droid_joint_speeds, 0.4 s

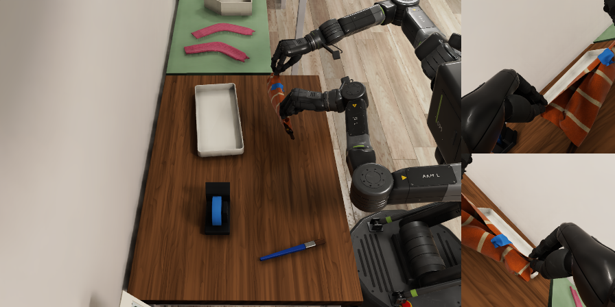R joints 133 90 -125 117 56 -21 31, 543 -372 138, 55 9 -83, 79 28 55, 0, tips 15 40 125, 23 49 125, 4 46 125, -10 43 56, -22 42 51. L joints 92 1 -85 101 14 -87 77, 542 -154 138, 55 -9 -83, -79 28 -55, 0, tips 14 -44 124, 23 -51 126, 3 -46 124, -10 -43 56, -22 -42 51. Torso joints 183. Base. Camera 746 867 1078, -2 -68 -74, -100 5 -1

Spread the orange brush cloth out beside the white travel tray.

[-0.06, -0.05, -0.03, -0.01, -0.19, 0.05, 0.19, 1.00, 0.000, 0.000, 0.000, 0.000, 0.000, 0.000, 0.000, 0.000, 0.000, 0.000, 0.000, 0.000, 0.000, 0.000, 0.000, -0.03, -0.01, -0.02, -0.05, -0.04, 0.05, 0.01, 1.00, 0.000, 0.000, 0.000, 0.000, 0.000, 0.000, 0.000, 0.000, 0.000, 0.000, 0.000, 0.000, 0.000, 0.000, 0.000, 0.000, 0.000, 0.000, 0.000]
